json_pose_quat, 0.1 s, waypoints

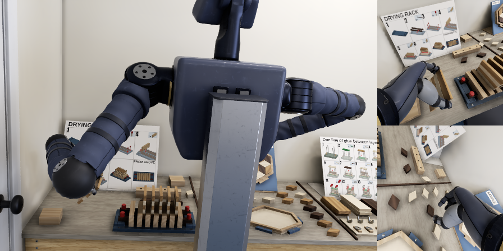R 389 -186 991, 0 0 -100, 73 68 0, 15, tips 15 26 124, 15 68 126, 6 43 74, -10 40 66, -21 39 59. L 237 367 996, -2 -46 -89, -100 1 2, 84, tips 15 3 124, 24 -95 125, 6 -96 125, -10 -40 59, -21 -39 53. Base. Camera -907 236 1491, 96 -15 -22, -13 -99 9
{"right": {"position": [0.389, -0.186, 0.991], "rotation": [0.001, -0.401, -0.916, 0.000], "gripper": 0.015, "thumb": [0.015, 0.026, 0.124], "index": [0.015, 0.068, 0.126], "middle": [0.006, 0.043, 0.074], "ring": [-0.010, 0.040, 0.066], "little": [-0.021, 0.039, 0.059]}, "left": {"position": [0.237, 0.367, 0.996], "rotation": [0.174, 0.685, -0.690, 0.158], "gripper": 0.084, "thumb": [0.015, 0.003, 0.124], "index": [0.024, -0.095, 0.125], "middle": [0.006, -0.096, 0.125], "ring": [-0.010, -0.040, 0.059], "little": [-0.021, -0.039, 0.053]}, "base": [0.000, 0.000, 0.000]}

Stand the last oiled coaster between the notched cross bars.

{"right": {"rotation": [0.001, -0.398, -0.917, 0.002], "index": [0.015, 0.068, 0.125], "ring": [-0.010, 0.039, 0.065], "little": [-0.021, 0.039, 0.058]}, "left": {"position": [0.230, 0.247, 1.013], "rotation": [0.374, 0.595, -0.618, 0.353], "gripper": 0.070, "thumb": [0.015, -0.017, 0.126], "index": [0.023, -0.084, 0.126], "middle": [0.006, -0.086, 0.125], "ring": [-0.010, -0.041, 0.057], "little": [-0.021, -0.040, 0.051]}}
